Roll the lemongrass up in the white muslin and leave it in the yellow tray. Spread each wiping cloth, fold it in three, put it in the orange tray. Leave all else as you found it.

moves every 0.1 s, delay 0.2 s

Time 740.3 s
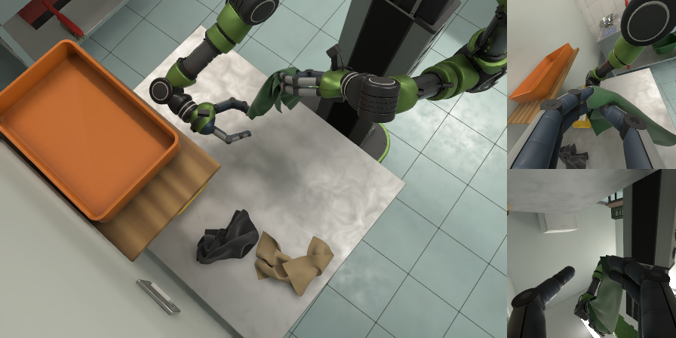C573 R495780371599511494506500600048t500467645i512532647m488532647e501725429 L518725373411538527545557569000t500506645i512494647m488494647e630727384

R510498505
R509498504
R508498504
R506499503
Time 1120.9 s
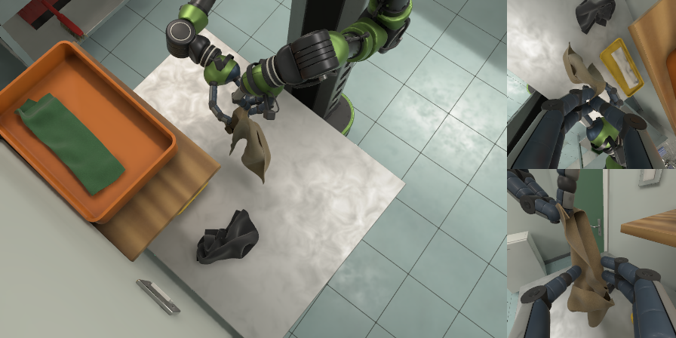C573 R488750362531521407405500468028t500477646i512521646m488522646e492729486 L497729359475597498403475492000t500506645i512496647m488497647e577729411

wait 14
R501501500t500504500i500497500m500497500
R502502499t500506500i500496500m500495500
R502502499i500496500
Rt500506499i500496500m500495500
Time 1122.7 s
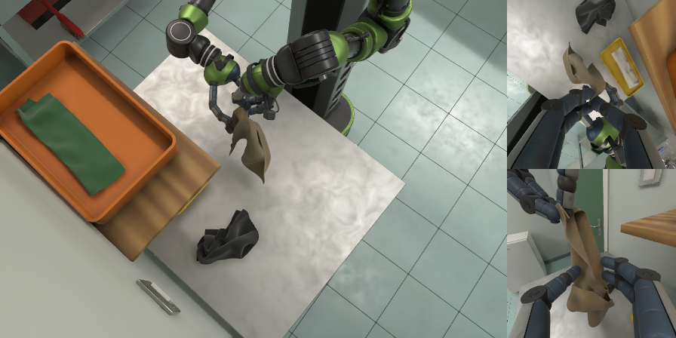C573 R488750362531521407405500468025t500479646i512520646m488520646e491729485 L497729359475597498403475492000t500506645i512496647m488497647e577729411

Rt500506500i500496500m500495500
Rt500505500i500496500m500495500
Rt500505500i500496500m500495500
Rt500505500i500496500m500495500
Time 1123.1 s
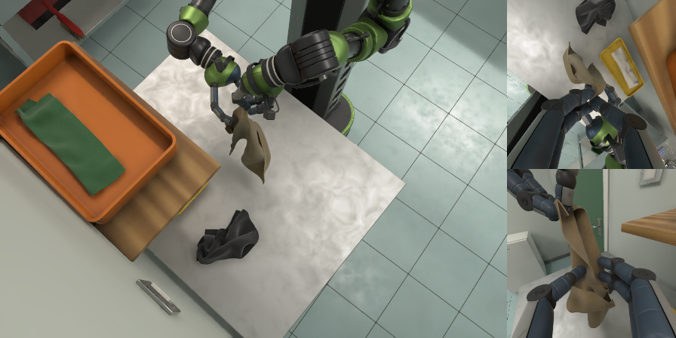C573 R489750361531521407405500468012t500486645i512515646m488514647e491729485 L497729359475597498403475492000t500506645i512496647m488497647e577729411

Rt500505500i500496500m500495500
Rt500505500i500496500m500495500
Rt500505500i500496500m500495500
Rt500505500i500496500m500495500
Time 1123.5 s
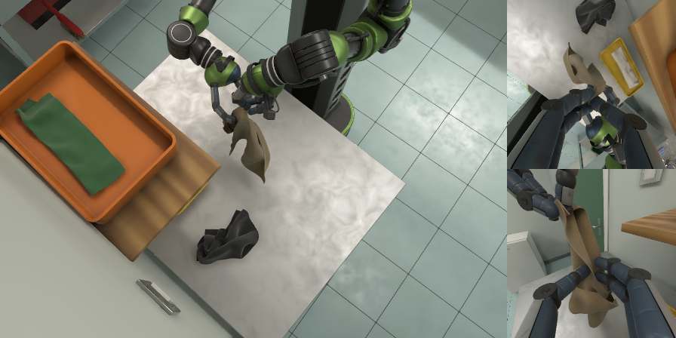C573 R489750361531521407405500468001t500492646i512511646m488509647e491729485 L497729359475597498403475492000t500506645i512496647m488497647e577729411

Rt500505500i500495500m500494500
Ri500495500m500493499
Rt500502499i500494500
Ri500492499m500496498
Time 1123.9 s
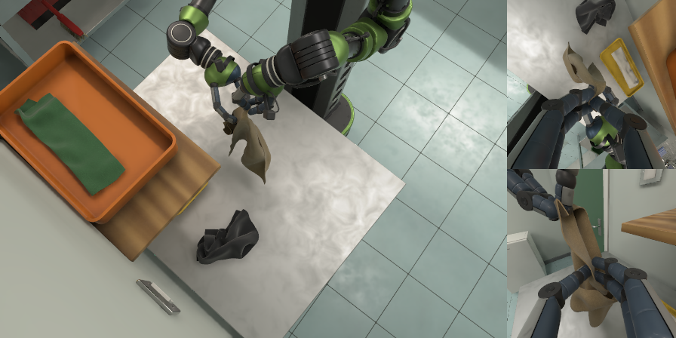C573 R489750361531521407405500468000t500494647i512509647m488507648e491729485 L497729359475597498403475492000t500506645i512496647m488497647e577729411

Rt500506497i500496498m500494497
Rt500509496i500496497m500493497
hold
hold
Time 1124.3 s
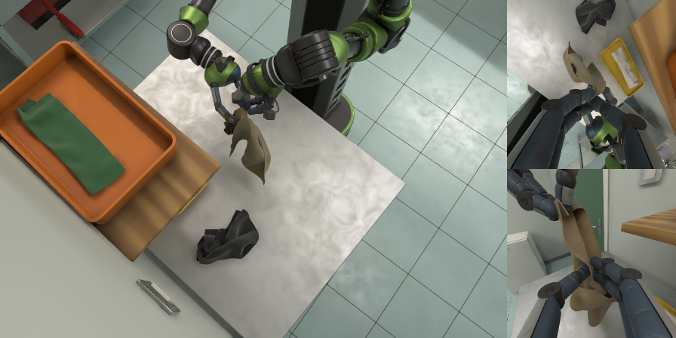C573 R489750361531521407405500468000t500493647i512507648m488506648e491729485 L497729359475597498403475492000t500506645i512496647m488497647e577729411

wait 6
R500501501
R500504501
R499507501
R498509501
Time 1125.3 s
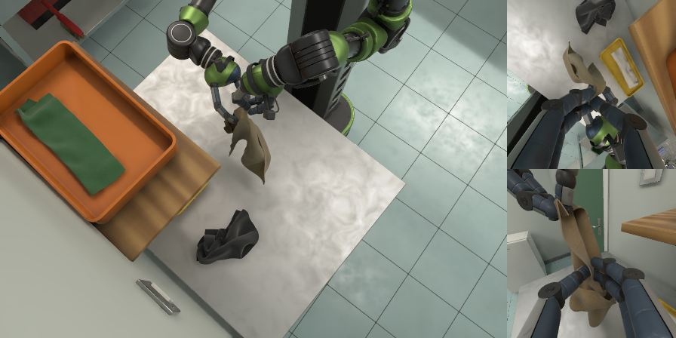C573 R489751361531521407405500468000t500493647i512507647m488506648e491729485 L497729359475597498403475492000t500506645i512496647m488497647e577729411

R498511501
R498512501
R498514501
R498514501
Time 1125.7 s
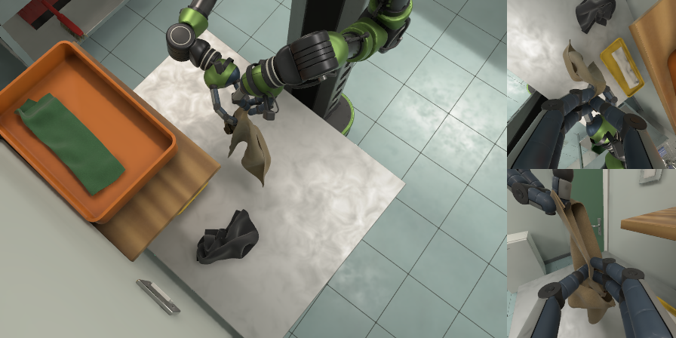C573 R488753361531520407405500468000t500493647i512506647m488506648e491729484 L497729359476597498403476492000t500506645i512496647m488497647e577729411

R497516501t500509497
R497517502
R497518502
R497515501
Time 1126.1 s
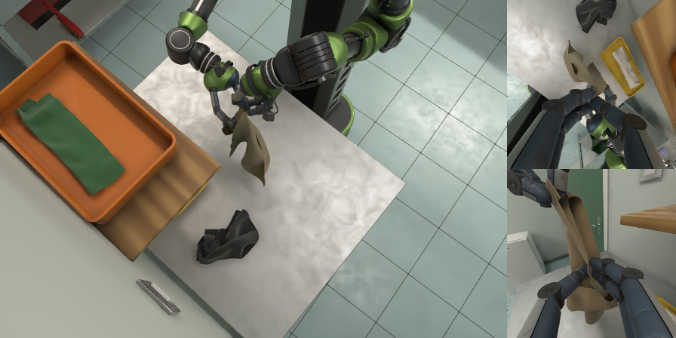C573 R487756361531520407405500468000t500492648i512505646m488505648e490730483 L497730359476597498403476492000t500506645i512496647m488497647e577729412

R497515501
R497516502
R498515502
R498515502
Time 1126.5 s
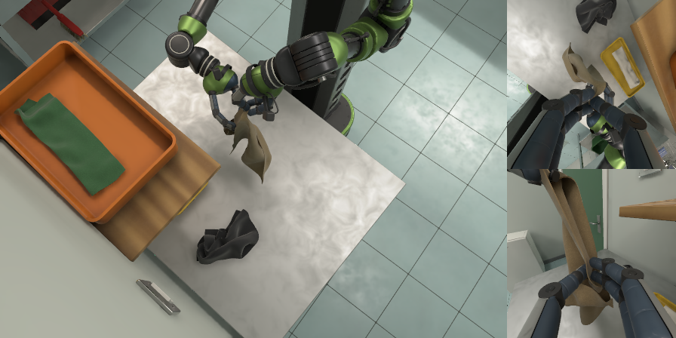C573 R487760360531519407405500468000t500492648i512505646m488505648e490730482 L497730359476597499403476492000t500506645i512496647m488497647e577729412

hold
hold
hold
hold
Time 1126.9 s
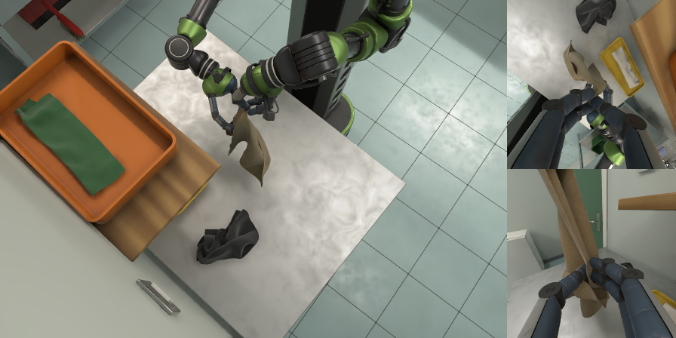C573 R486763360531520407405500468000t500492648i512505646m488505648e490730481 L497730359476597498403476492000t500506645i512496647m488497647e577729412

hold
hold
hold
hold
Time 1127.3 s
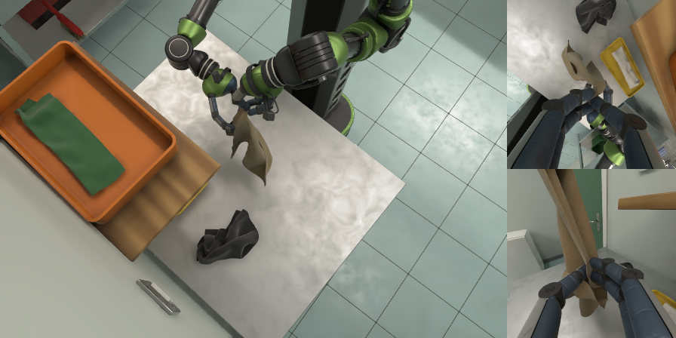C573 R486763360531520407405500468000t500492648i512505646m488505648e490730481 L497730359476597498403476492000t500506645i512496647m488497647e577729412

hold
hold
hold
hold
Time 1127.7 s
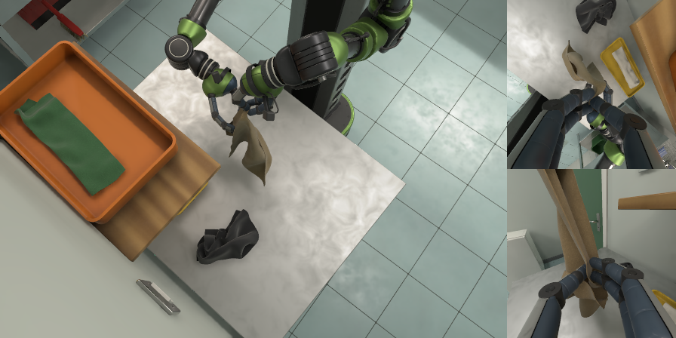C573 R486763360531520407405500468000t500492648i512505646m488505648e490730481 L497730359476597498403476492000t500506645i512496647m488497647e577729412

hold
hold
hold
hold
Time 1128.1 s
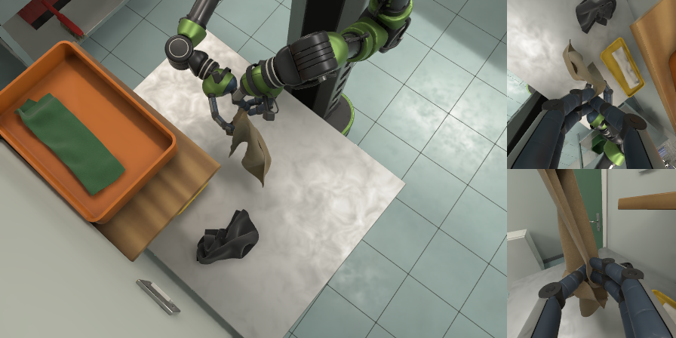C573 R486763360531520407405500468000t500492648i512505646m488505648e490730481 L497730359476597498403476492000t500506645i512496647m488497647e577729412

R500505503t500509496m500495498
R500506503
Rt500508496i500498499
R500507502t500508497i500498500
R500507502
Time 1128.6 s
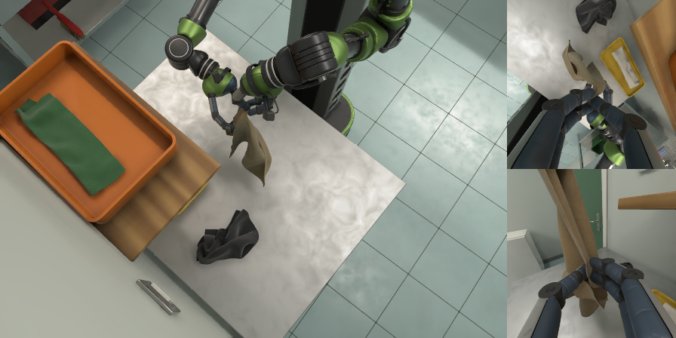C573 R486763361531520407405500468000t500492648i512505646m488505648e490730481 L497730359476597498403476492000t500506645i512496647m488497647e577729412

Rm500496499
hold
Ri500498499m500496498
hold
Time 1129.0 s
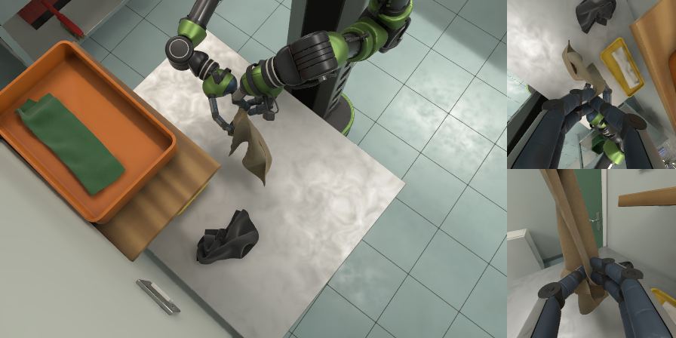C573 R486764361531520407405500468000t500492648i512506647m488505648e489730481 L497729359476597498403475492000t500506645i512496647m488497647e577729411

hold
hold
hold
hold
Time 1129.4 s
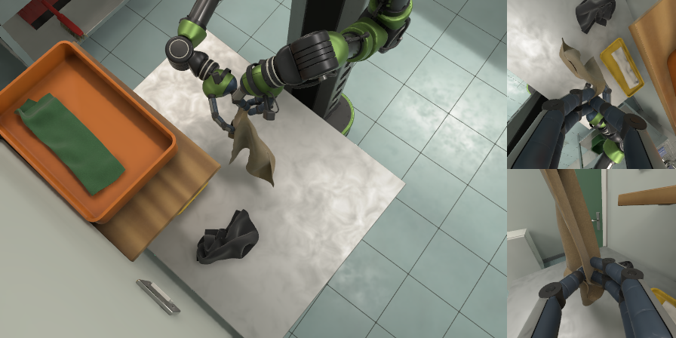C573 R486764361531520407405500468000t500493648i512506647m488505648e489730481 L497729359475597498403475492000t500506645i512496647m488497647e577729411

hold
hold
hold
hold
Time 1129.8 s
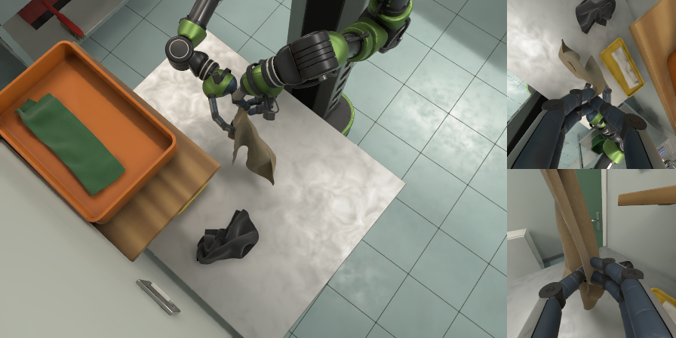C573 R486764361531520407405500468000t500493648i512506647m488505648e489730481 L497729359475597498403475492000t500506645i512496647m488497647e577729411

hold
hold
hold
hold
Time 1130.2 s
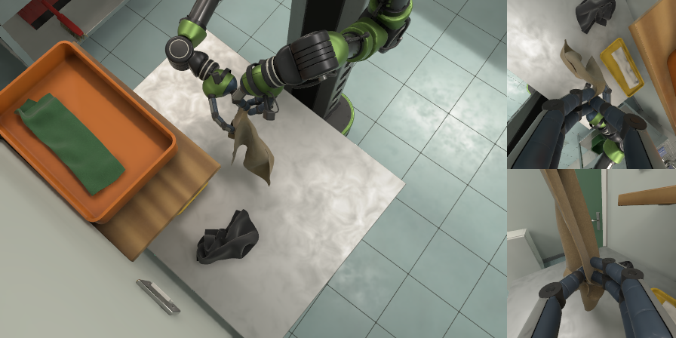C573 R486764361531520407405500468000t500493648i512506647m488505648e489730481 L497729359475597498403475492000t500506645i512496647m488497647e577729411

hold
hold
hold
hold
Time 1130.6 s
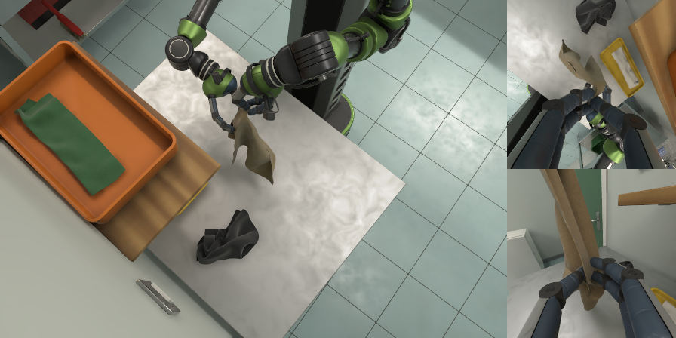C573 R486764361531520407405500468000t500493648i512506647m488505648e489730481 L497729359475597498403475492000t500506645i512496647m488497647e577729411

R500504501
R500506501
R500509501
R500512502
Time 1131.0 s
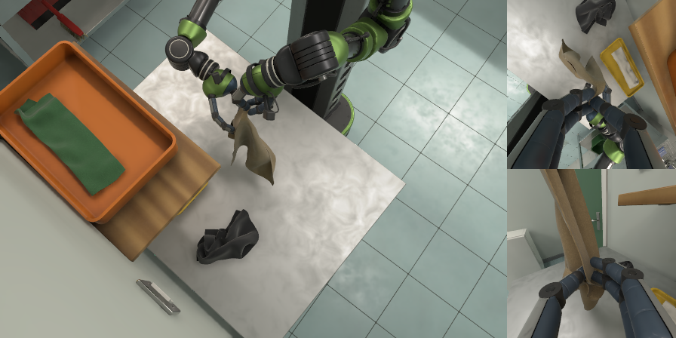C573 R486765361531520407405500468000t500493648i512506647m488505648e489730481 L497729359475597498403475492000t500506645i512496647m488497647e577729411

R500514502
R500515502
R500515501
R501515501
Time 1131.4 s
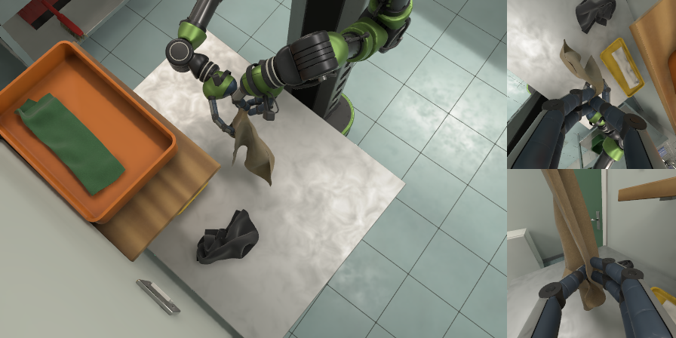C573 R486767360531520407405500468000t500492648i512506647m488506648e489730480 L497730359476597498403476492000t500506645i512496648m488497647e577729412

R500514501
R500514501
R500514501
R501515502
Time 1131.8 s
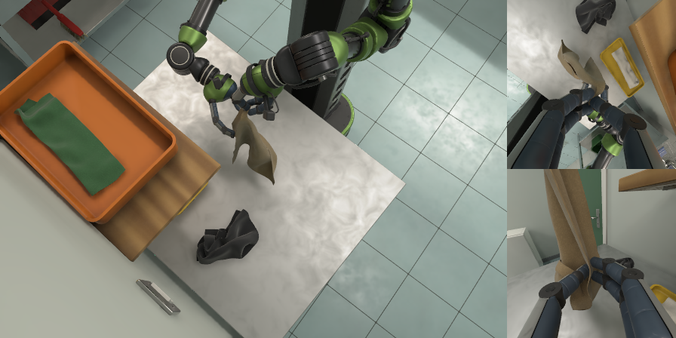C573 R486772360531520407405500468000t500493648i512506647m488506648e488730478 L497729359476597498403475492000t500506645i512496648m488497647e577729412

R501513502
R500509501
R500507502
hold
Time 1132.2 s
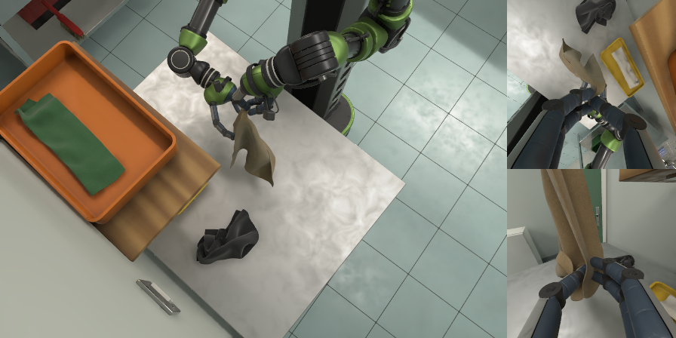C573 R486775360531520407405500468000t500493648i512507647m488506648e487730477 L497729359476597498403475492000t500506645i512496648m488497647e577729412

hold
hold
hold
hold
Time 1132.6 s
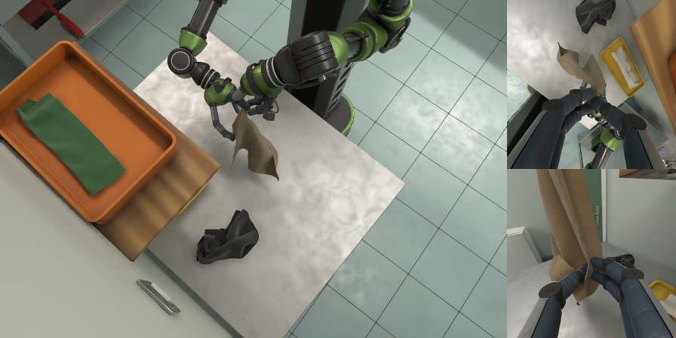C573 R486776360531520407405500468000t500493648i512507647m488506648e487730477 L497729359475597498403475492000t500506645i512496648m488497647e577729411

hold
hold
hold
hold
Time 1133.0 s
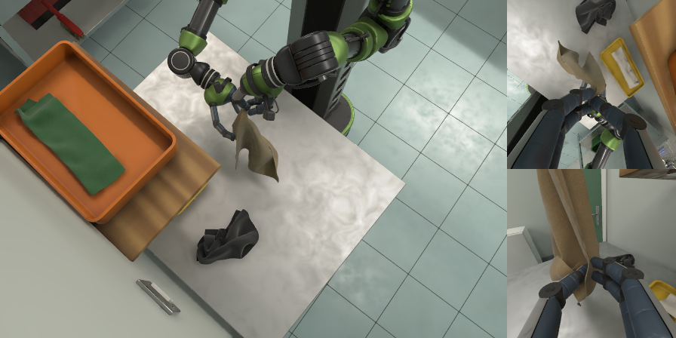C573 R486776360531520407405500468000t500493648i512507647m488506648e487730477 L497729359476597498403475492000t500506645i512496648m488497647e577729411

hold
hold
hold
hold
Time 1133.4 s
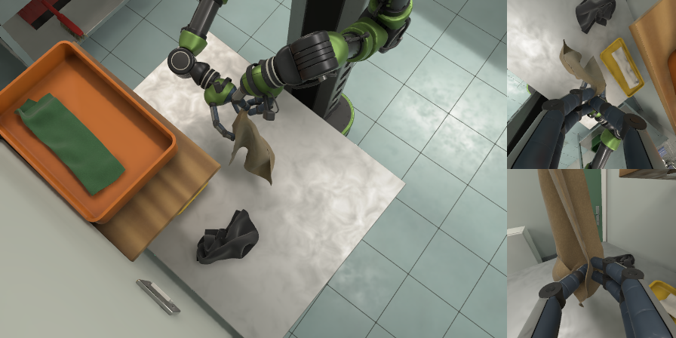C573 R486776360531520407405500468000t500493648i512507647m488506648e487730477 L497729359476597498403475492000t500506645i512496648m488497647e577729411

hold
hold
hold
hold
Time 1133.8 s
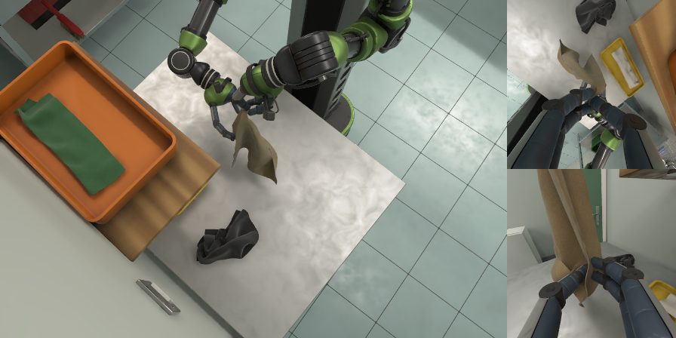C573 R486776360531520407405500468000t500493648i512507647m488506648e487730477 L497729359475597498403475492000t500506645i512496648m488497647e577729411

hold
hold
hold
hold
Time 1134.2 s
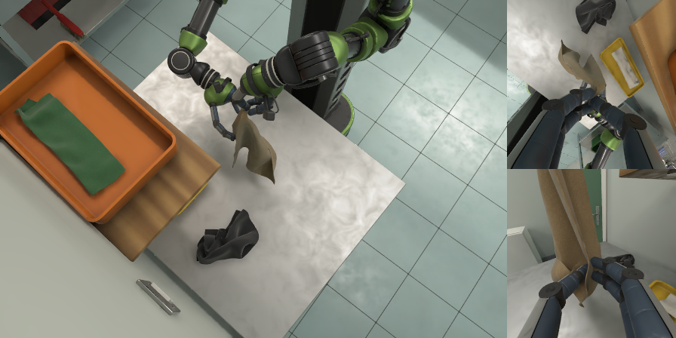C573 R486776360531520407405500468000t500493648i512507647m488506648e487730477 L497729359475597498403475492000t500506645i512496648m488497647e577729411

hold
hold
hold
hold
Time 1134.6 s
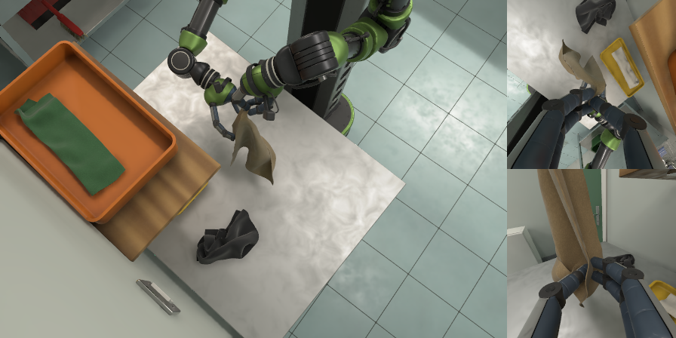C573 R486776360531520407405500468000t500493648i512507647m488506648e487730477 L497729359475597498403475492000t500506645i512496648m488497647e577729411

hold
hold
hold
hold
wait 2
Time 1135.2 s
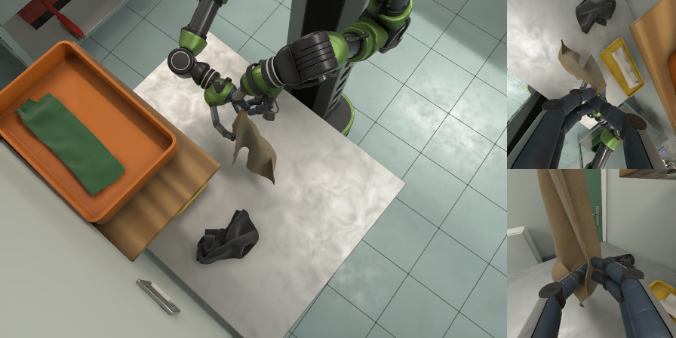C573 R486776360531520407405500468000t500493648i512507647m488506648e487730477 L497729359475597498403475492000t500506645i512496648m488497647e577729411

hold
hold
hold
hold
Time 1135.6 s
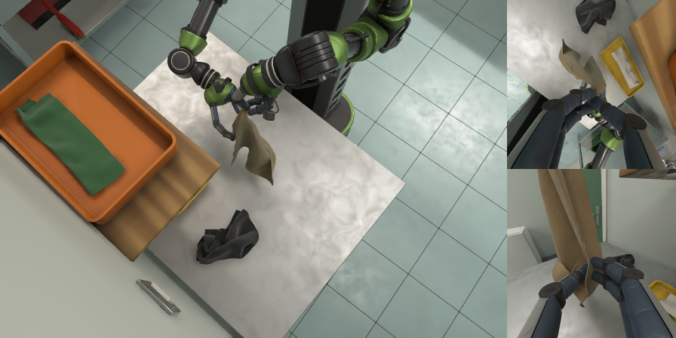C573 R486776360531520407405500468000t500493648i512507647m488506648e487730477 L497729359476597498403475492000t500506645i512496648m488497647e577729411

hold
R501505501
R501507501
R501511501
R500514502
R500516502
R500515502
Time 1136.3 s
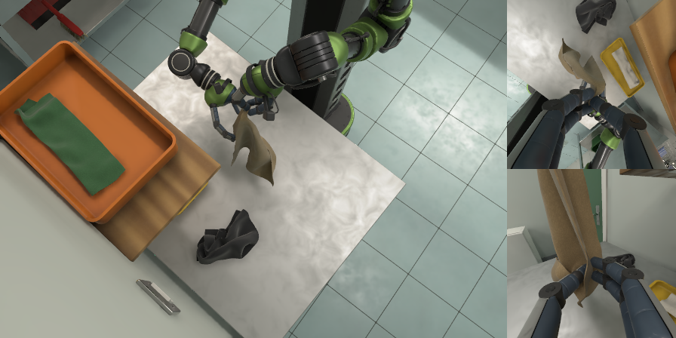C573 R486778360531520407405500468000t500493648i512507647m488505648e487730476 L497729359475597498403475492000t500506645i512496648m488497647e577729412

R501516502
R501516502
R501516502
R501517502
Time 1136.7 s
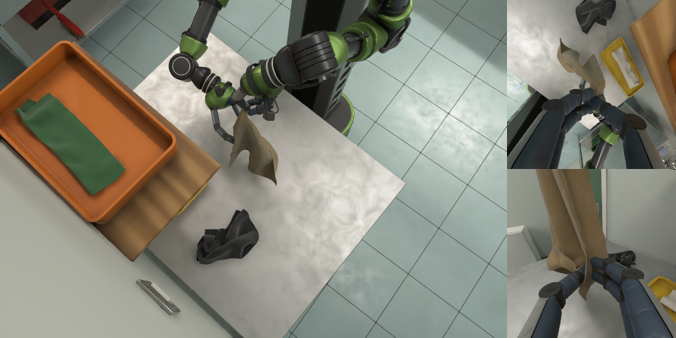C573 R486782360531519407405500468000t500492648i512507647m488506648e486730474 L497730359476597498403476492000t500506645i512496648m488497647e577729412

R500513501
R501511502
R501508502
hold
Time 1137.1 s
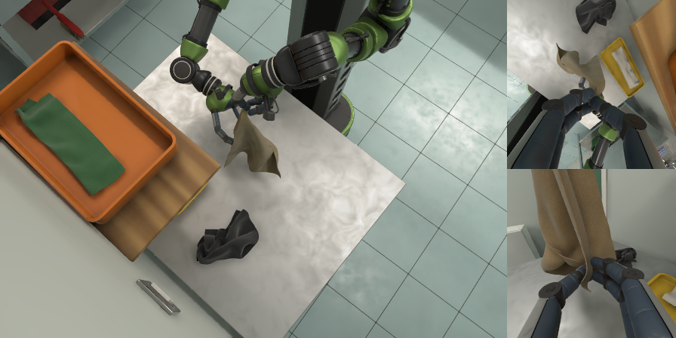C573 R486786360531520407405500468000t500492648i512507648m488507648e485729472 L497729359476597498403476492000t500506645i512496648m488497647e577729412

R500502501
hold
hold
hold
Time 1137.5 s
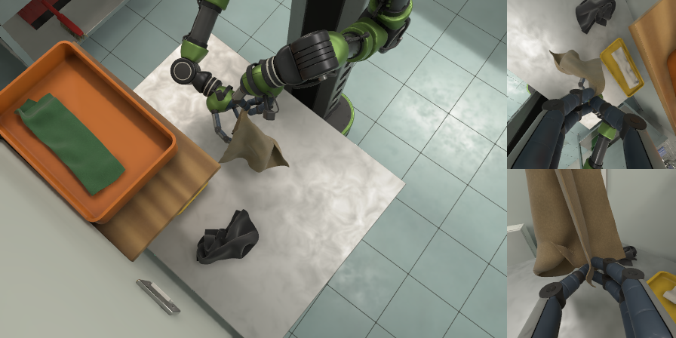C573 R486787360531520407405500468000t500493648i512507648m488505648e485729471 L497729359475597498403475492000t500506645i512496648m488497647e577729411

hold
hold
hold
hold
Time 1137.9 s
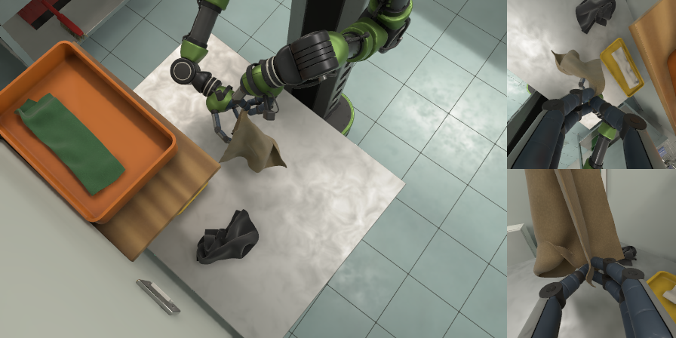C573 R486787360531520407405500468000t500493648i512507648m488505648e485729471 L497729359475597498403475492000t500506645i512496648m488497647e577729411

hold
hold
hold
hold
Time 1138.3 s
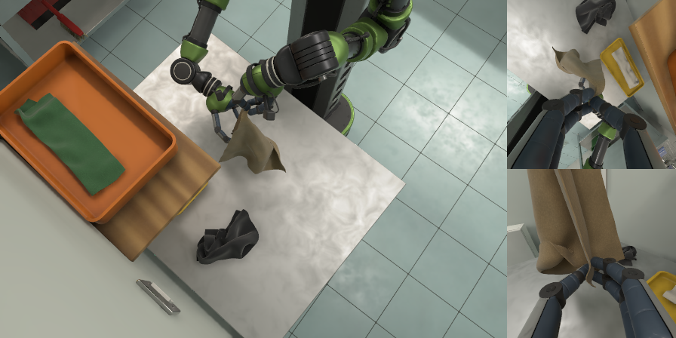C573 R486787360531520407405500468000t500493648i512507648m488505648e485729471 L497729359475597498403475492000t500506645i512496648m488497647e577729411

hold
hold
hold
hold
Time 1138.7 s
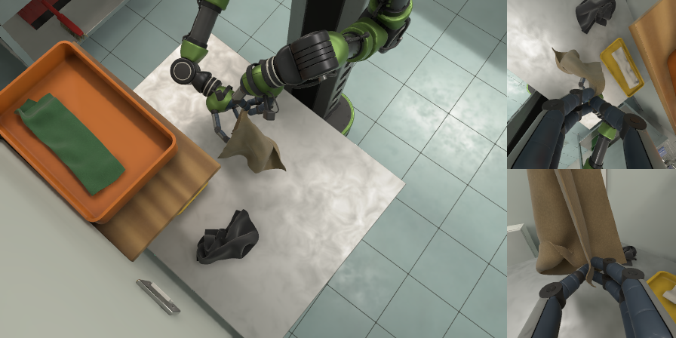C573 R486787360531520407405500468000t500493648i512507648m488505648e485729471 L497729359476597498403475492000t500506645i512496648m488497647e577729411

hold
hold
hold
hold
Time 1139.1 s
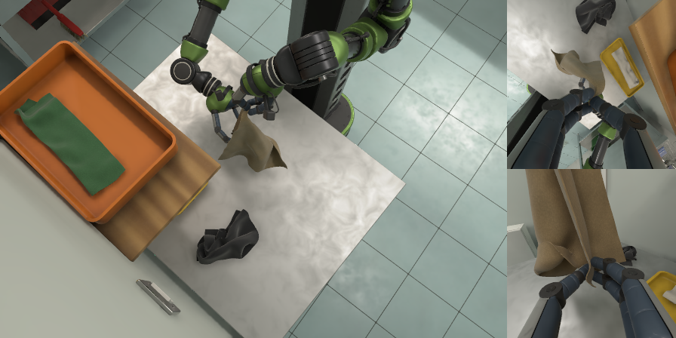C573 R486787360531520407405500468000t500493648i512507648m488505648e485729471 L497729359475597498403475492000t500506645i512496648m488497647e577729411

hold
hold
hold
hold
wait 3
